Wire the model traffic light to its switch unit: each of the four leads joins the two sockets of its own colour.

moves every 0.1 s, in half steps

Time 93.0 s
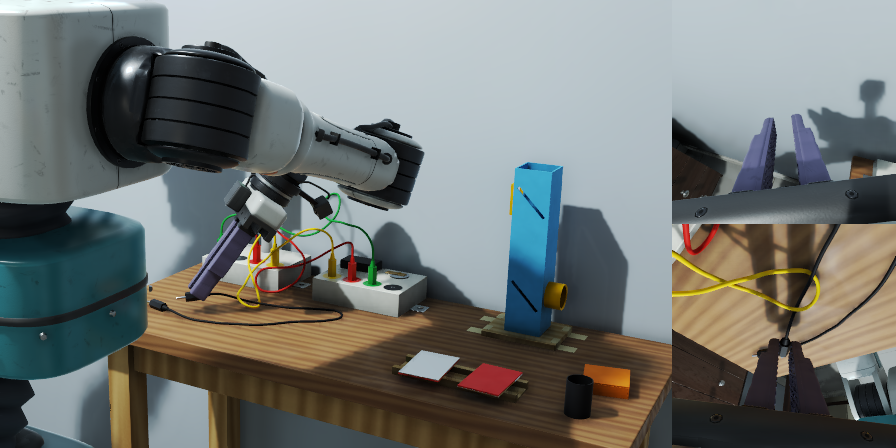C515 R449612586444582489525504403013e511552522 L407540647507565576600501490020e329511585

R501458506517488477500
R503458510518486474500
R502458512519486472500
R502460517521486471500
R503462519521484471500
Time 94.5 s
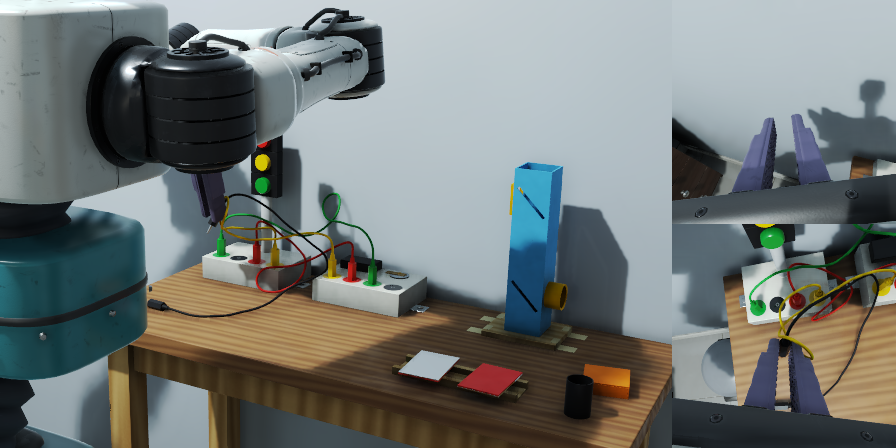C515 R455589607515592536571515431013e501523532 L407540647507565576600501490020e329511585

R514506538522486473500
R512510539523486472500
R514514538522486470500
R514520535521486471500
R515526533520486474500
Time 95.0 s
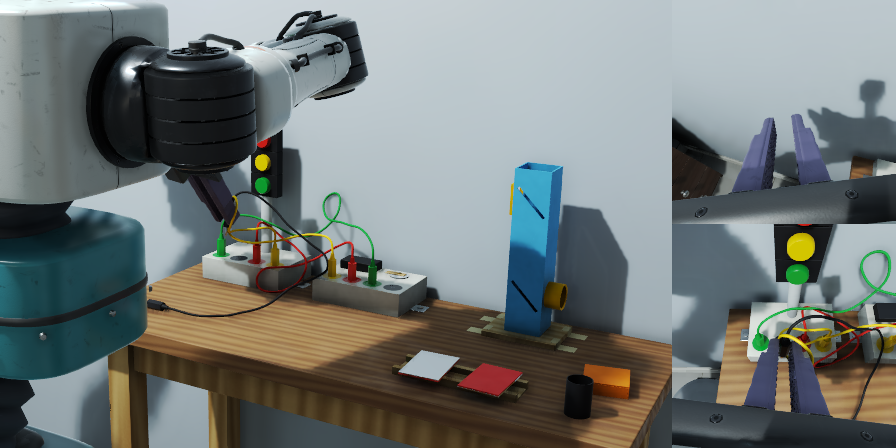C515 R458593617532576556583507444013e495523534 L407540647507565576600501490020e329511585

R512528530519486476500
R511528526516490480500
R509526520512492484500
R508518514506494490500
R506512508503498496500
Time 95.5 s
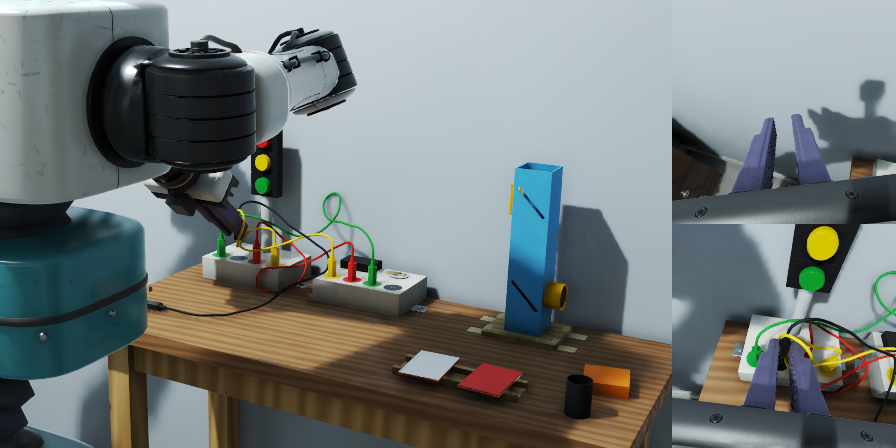C515 R461599623537564567587500451013e491527536 L407540647507565576600501490020e329511585

R502506504502500499500
hold
hold
hold
hold
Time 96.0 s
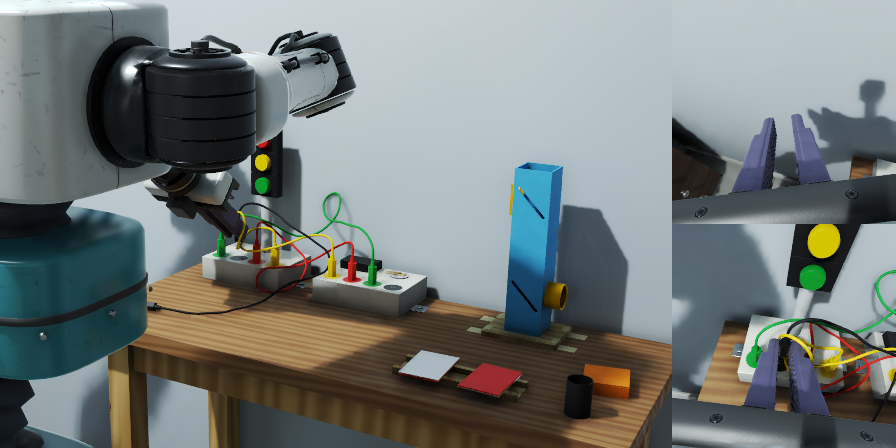C515 R461600623538564567587500451013e491528536 L407540647507565576600501490020e329511585

hold
hold
hold
hold
hold
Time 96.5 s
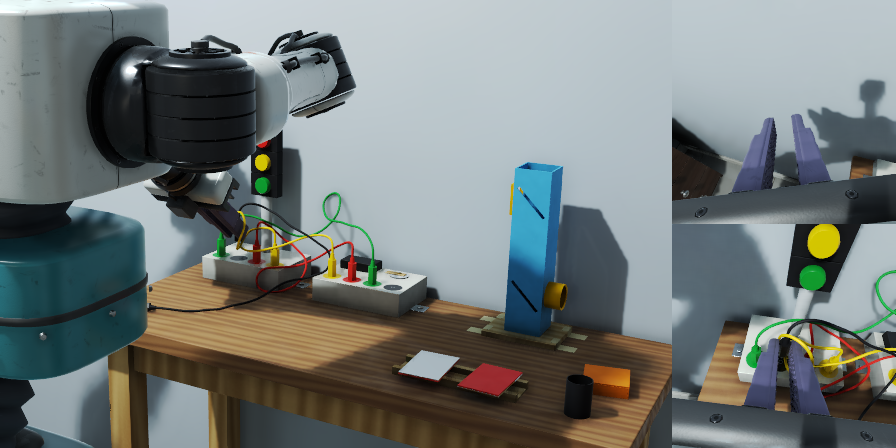C515 R461600623538564567587500451013e491528536 L407540647507565576600501490020e329511585

hold
hold
hold
hold
hold
